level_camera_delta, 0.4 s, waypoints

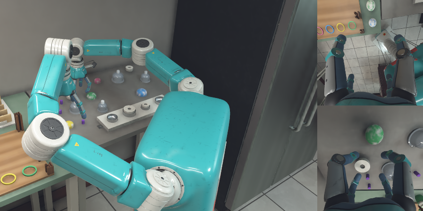R -285 962 1476, 1 100 0, -13 0 -99, 69, tips 0 -41 123, 41 0 123, 0 42 123, -41 0 123. L -239 722 977, 0 100 0, 27 0 96, 126, tips 0 73 123, 73 0 123, 0 -73 123, -73 0 123. Base. Camera 1023, 5 57 82, 100 -10 0

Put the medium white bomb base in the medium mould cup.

R467513506501500501501t500499500i500500500m500500500r500500500 L500500500 B500500500
